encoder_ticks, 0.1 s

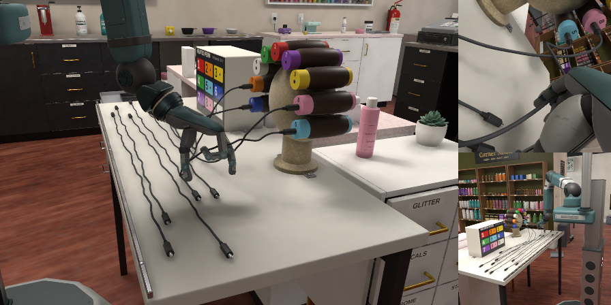R joints 42 64 109 -44 -29, 474 -380 62, 2 -41 -91, 93 -33 17, 48, tips 15 3 125, 15 90 125, 6 43 75. Torso joints 787. Camera 254 -1036 370, 34 87 -36, 93 -36 2
2529,2775,3285,1551,1723,48,15,3,125,15,90,125,6,43,75,787

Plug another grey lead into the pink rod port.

2527,2781,3281,1546,1722,48,15,3,125,16,90,125,6,43,75,787
